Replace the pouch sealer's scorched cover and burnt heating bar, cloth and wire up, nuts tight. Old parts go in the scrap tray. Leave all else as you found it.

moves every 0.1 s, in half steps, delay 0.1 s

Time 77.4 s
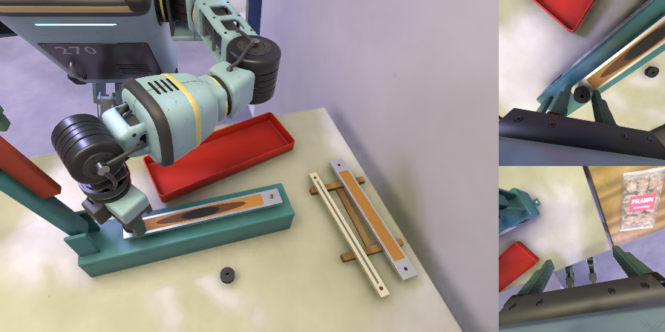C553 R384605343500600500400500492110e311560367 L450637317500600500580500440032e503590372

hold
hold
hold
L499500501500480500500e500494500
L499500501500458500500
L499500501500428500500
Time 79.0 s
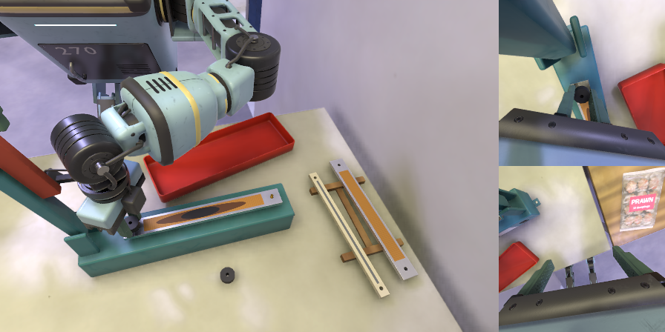C553 R383604343500600500400500492110e311560367 L450637317500600499514501599026e503588372

L503500503500390500500
L503500503500390500500e500494500
L503498503501390499500
L503498503501390499500
L503500503500390500500e500494500
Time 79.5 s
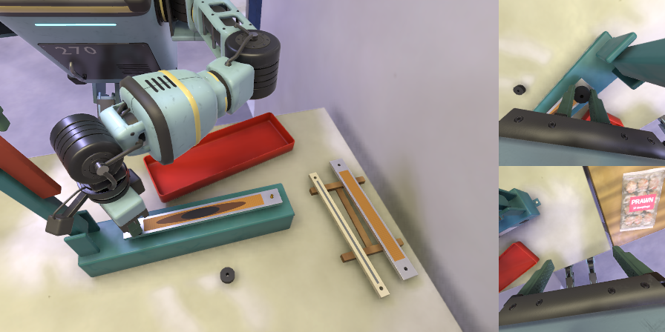C553 R384605343500600500400500492110e311560367 L450636317500600499421500562026e503587372

L501500504500388500500
L501498504500388500500
L501498504501390501500e501492501
L501498504501396501500
L501498504500418500500
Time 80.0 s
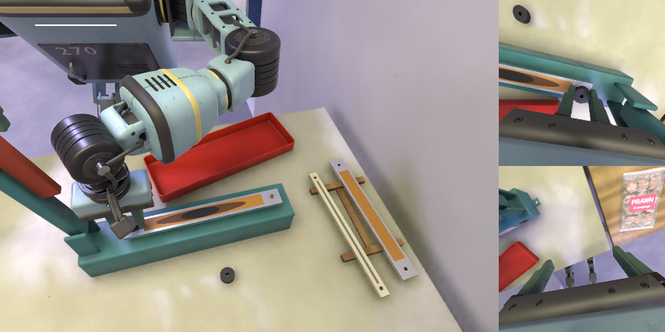C553 R384605343500600500400500492110e311560367 L450636317500600500407499463026e503586372

L501498504500444500500
L501498504503472500500
L500500503503492500500
hold
L498500504500500500500
